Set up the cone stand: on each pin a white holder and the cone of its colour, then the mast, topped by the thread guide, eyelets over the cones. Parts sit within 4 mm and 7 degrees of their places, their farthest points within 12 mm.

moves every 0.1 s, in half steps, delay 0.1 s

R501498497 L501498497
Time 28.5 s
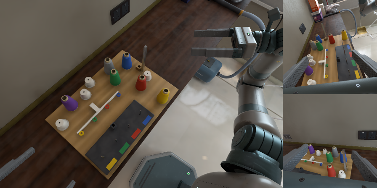C566 R553608346408531522532533589128e645666334 L449621247546545576581514443128e428661149

B496497494
B487489479
B476480462
B469474451
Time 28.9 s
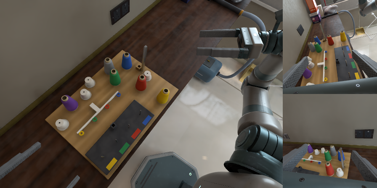C566 R562608346409532526536532587128e651666332 L454622252550544574578514439128e430661154

B468473449
B473478457
B483487474
hold
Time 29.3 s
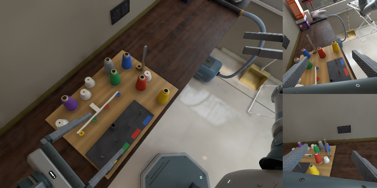C566 R603608349413530538547533582128e687666321 L484620270559546566569515429128e442661176

hold
hold
hold
hold
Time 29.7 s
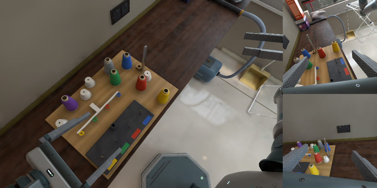C566 R600608348413532539548532581128e690665320 L480622269560545566569514429128e443661178

hold
hold
hold
hold
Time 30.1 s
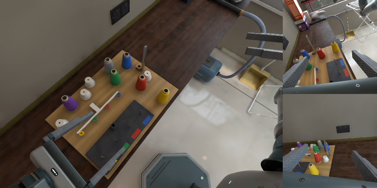C566 R602608348413531539548533581128e691666319 L482621270560545566569514429128e444661178

hold
hold
L497504503500494500460
L490512513497488499460
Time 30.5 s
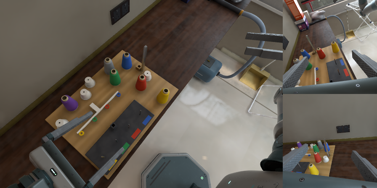C566 R602608348413531539548533581128e690666319 L482621270560545566569514429128e444661178

L479524528495476498460
L472536542492466497464
L465544551492460497500
L462548555492456497500
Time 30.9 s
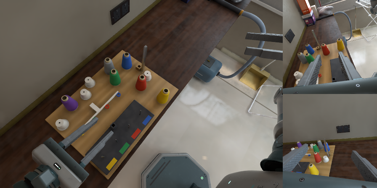C566 R602608348413531539548533581128e690666319 L479626275550547573578511439051e444662177

L460550555490452498500
L458552556490452496500
L458550556490452496500
L458552556490452496500e515520531
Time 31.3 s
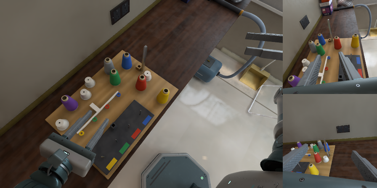C566 R602608348413531539548533581128e690666319 L472634285531551581592506461051e445665177

L458552556490452498500e518524538
L456554557490452498500
L455556560490452498500
L452560563490452498500
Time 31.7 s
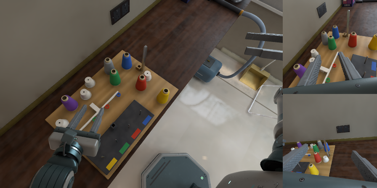C566 R602608348413531539548533581128e690666319 L465644295509555583599502487051e448669182

L449564566492452497500
L445568570490450496500
L442574576490452496500
L438580582490452498500
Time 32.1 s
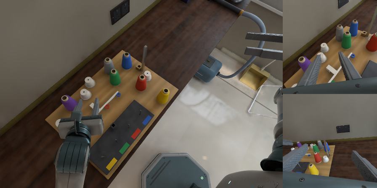C566 R602608348413531539548533581128e690666319 L456655307488560579599500515051e453672192

L436584585490456498500
L434586588493458499500
L436584587493464499500
L442580580493470499500e533496569
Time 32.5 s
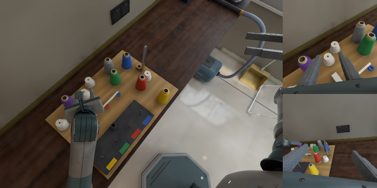C566 R602608348413531539548533581128e690666319 L446669322471565570592499539051e459675204

L453562565496478500500e514482549
L466544544498486501500e505482533
L479522524500492500500e501488517
hold
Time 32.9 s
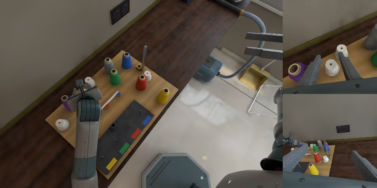C566 R602608348413531539548533581128e690666319 L439679333462567564586500550051e463673214

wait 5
L500496496
hold
hold
L500498496
hold
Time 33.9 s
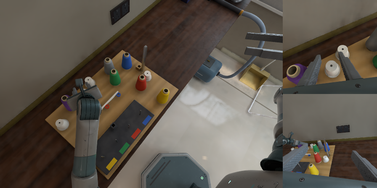C566 R602608348413531539548533581128e690666319 L438680334462567564586500551051e463673214

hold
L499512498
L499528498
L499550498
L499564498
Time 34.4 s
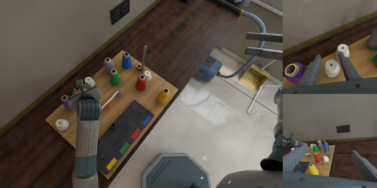C566 R602608348413531539548533581128e690666319 L438683334462567564586500551051e463673214

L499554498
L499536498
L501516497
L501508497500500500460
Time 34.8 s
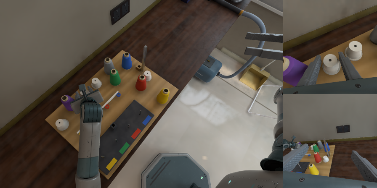C566 R602608348413531539548533581128e690666319 L437692334462567564586500551051e465677212

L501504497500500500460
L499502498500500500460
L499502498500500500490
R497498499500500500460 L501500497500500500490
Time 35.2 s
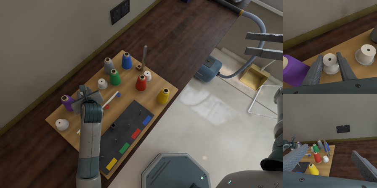C566 R602608348413531539548533581128e690666319 L438692334462567564586500551040e465678211

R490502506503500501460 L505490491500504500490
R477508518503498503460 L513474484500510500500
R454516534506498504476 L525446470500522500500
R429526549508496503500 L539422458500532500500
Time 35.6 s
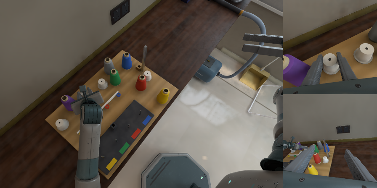C566 R600609350413530539547532582075e690666319 L439690333464567565588501548040e464678210

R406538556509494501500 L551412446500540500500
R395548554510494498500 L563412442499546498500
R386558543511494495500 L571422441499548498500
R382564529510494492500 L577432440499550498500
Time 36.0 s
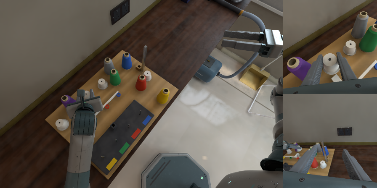C566 R585616360412528537545528585074e687668321 L447677325479567571596501528040e457673203

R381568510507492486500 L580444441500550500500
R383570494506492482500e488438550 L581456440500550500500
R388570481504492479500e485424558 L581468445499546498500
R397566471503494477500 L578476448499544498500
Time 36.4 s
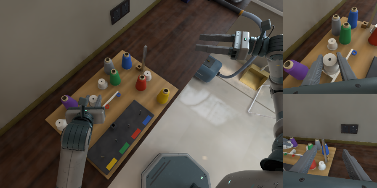C566 R564627362412534534543522588074e684663326 L460668315499567574600501500040e451669195

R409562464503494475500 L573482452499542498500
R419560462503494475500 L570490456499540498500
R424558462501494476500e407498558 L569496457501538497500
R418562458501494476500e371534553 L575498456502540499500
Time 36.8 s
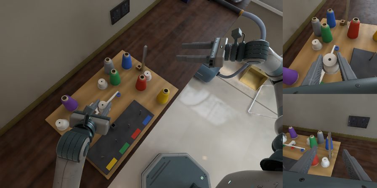C566 R549638357417546532542514590074e679651337 L472665307517567572597500477040e449668190

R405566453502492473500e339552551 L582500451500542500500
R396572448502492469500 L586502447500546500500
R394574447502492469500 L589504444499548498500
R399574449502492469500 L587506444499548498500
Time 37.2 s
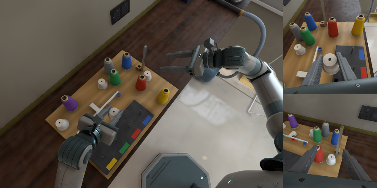C566 R533650351424558529540508591074e656658346 L485666300534567566589501454040e449668186

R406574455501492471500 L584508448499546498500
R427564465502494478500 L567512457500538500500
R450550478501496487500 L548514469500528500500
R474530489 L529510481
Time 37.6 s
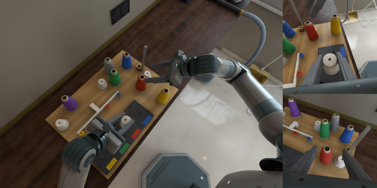C566 R518662344433569526537501593074e631664349 L498668292549567556575500434040e449669185

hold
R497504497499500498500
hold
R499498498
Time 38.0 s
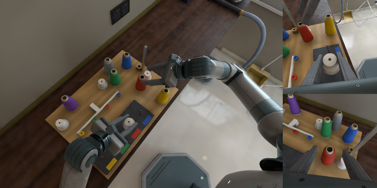C566 R516665343434571526537500593074e627665348 L501669290552567553572500430040e449670185

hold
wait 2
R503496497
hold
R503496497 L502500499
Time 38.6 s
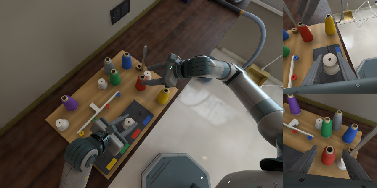C566 R516665343434571526537500593074e626665348 L501669290552567553572500431040e449670185

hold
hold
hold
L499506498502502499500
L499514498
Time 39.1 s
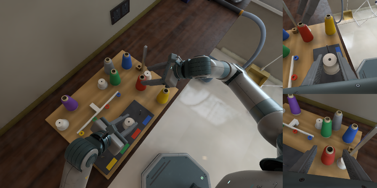C566 R516665343434571526537500593074e626665348 L501669290551567553572500431040e450670185

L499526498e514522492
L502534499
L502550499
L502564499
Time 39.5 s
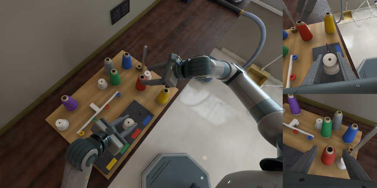C566 R516665343434571526537500593074e626665348 L500673291552566553571500430040e451673184

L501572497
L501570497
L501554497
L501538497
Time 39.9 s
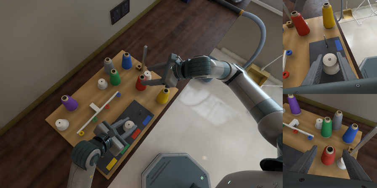C566 R516665343434571526537500593074e626665348 L501684291552566553571500430040e455679180

L501520497
L501508497500500500524
hold
R501498497 L500496500
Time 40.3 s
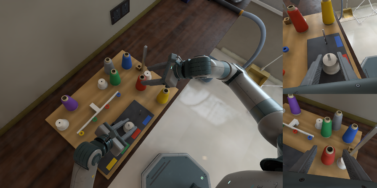C566 R516665343434571526537500593074e626665348 L501689290552566553571500430057e456681178

R503492497 L500480500500498500500
R505488496 L498460501500494500500
R506484498 L494428507501490502500
R506486498 L488400518499484503500
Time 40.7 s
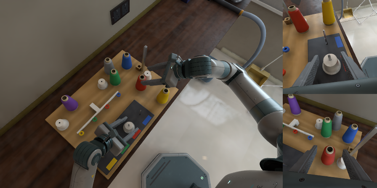C566 R516664343434571526537500593074e626665348 L500687291552566554572500431064e455680179

R502494499501500502500 L473386539498480501500
R498506501 L459390562498476501500
R496512502 L442412585498472501500
R494512500 L427434601496470502500
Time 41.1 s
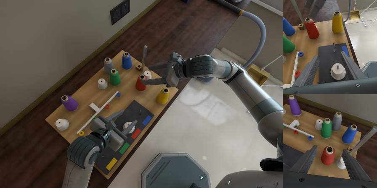C566 R516663343434570526537500593074e626664348 L496670297545567558579500439064e451671188

R496508500 L412452601496470502500
L396460595498470501500e499454570
L380464577499470503500e495456550
L369466560499470503500e491456536
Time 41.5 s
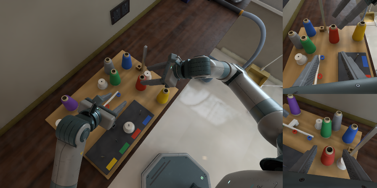C566 R515665344434570526537500593074e627665348 L483661314535569563588499453064e449662201

L364468543499470503500e488454524
L368472531499472503500
L392476521499476503500
L418482512499482503500
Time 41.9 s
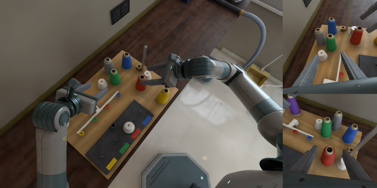C566 R515665344434570526537500593074e627665348 L461656323524570567595499468064e448654206

L455490506
L478494500
hold
hold
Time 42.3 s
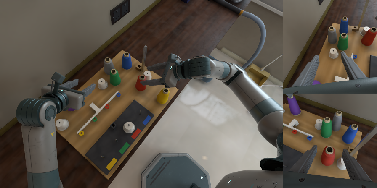C566 R515665344434570526537500593074e627665348 L451654325518571568597499475064e446650207

hold
hold
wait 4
R495510498
R489524500
